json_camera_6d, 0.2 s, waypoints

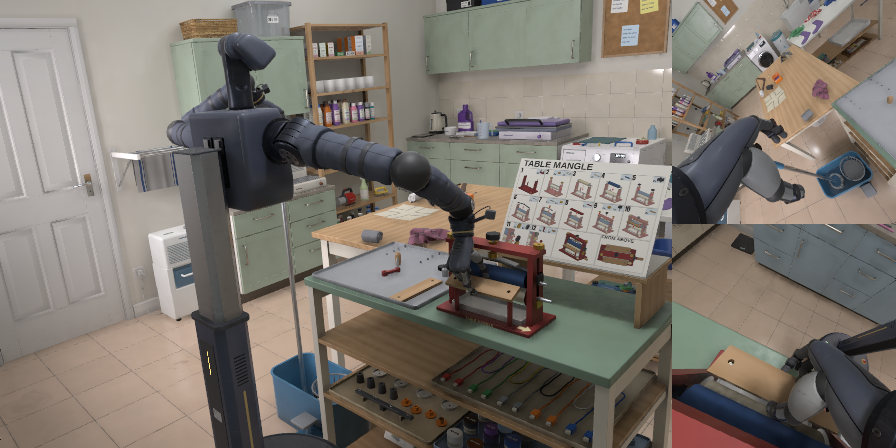R 395 166 1498, 55 78 29, -63 62 -47, 32, tips 16 12 124, 15 73 125, 6 45 62, -10 43 56, -22 42 51. L -226 -344 2064, 8 96 27, -74 24 -63, 75, tips 15 -2 125, 24 -92 125, 6 -92 126, -10 -40 66, -21 -40 59. Base. Camera 701, -8 -96 -26
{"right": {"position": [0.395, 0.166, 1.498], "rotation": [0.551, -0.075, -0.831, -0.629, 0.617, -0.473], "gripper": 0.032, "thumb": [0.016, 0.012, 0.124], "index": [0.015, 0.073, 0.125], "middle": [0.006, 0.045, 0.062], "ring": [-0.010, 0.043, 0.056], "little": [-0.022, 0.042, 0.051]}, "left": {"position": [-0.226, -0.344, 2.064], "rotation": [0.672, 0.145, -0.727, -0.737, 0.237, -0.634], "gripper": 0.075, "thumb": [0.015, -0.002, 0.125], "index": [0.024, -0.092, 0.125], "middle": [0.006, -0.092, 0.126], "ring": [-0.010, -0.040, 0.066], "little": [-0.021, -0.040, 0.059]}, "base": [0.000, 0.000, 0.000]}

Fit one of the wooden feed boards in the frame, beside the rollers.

{"right": {"position": [0.395, 0.168, 1.499], "rotation": [0.552, -0.067, -0.831, -0.630, 0.618, -0.469], "gripper": 0.017, "thumb": [0.017, 0.037, 0.120], "index": [0.018, 0.051, 0.119], "middle": [0.006, 0.045, 0.063], "ring": [-0.010, 0.043, 0.056], "little": [-0.022, 0.042, 0.050]}, "left": {"position": [-0.226, -0.343, 2.065], "rotation": [0.670, 0.143, -0.729, -0.738, 0.236, -0.632], "gripper": 0.075, "thumb": [0.015, -0.002, 0.125], "index": [0.024, -0.092, 0.125], "middle": [0.006, -0.092, 0.126], "ring": [-0.010, -0.039, 0.067], "little": [-0.021, -0.040, 0.059]}, "base": [0.000, 0.000, 0.000]}
